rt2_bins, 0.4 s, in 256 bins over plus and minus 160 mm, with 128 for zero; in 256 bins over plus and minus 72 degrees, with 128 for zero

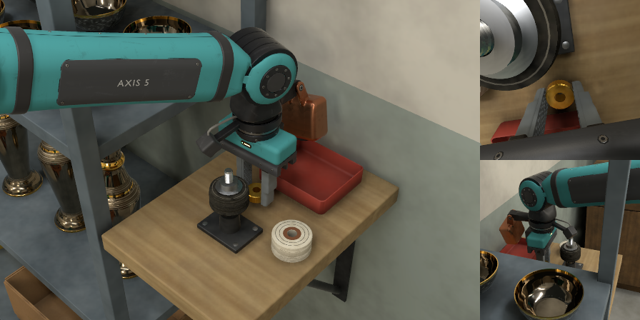R 713 -165 19, 0 0 -100, -8 100 0, 32. Camera 161 -681 708, 54 54 -64, 70 -71 -1

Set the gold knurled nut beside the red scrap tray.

0 128 128 128 128 128 128 150
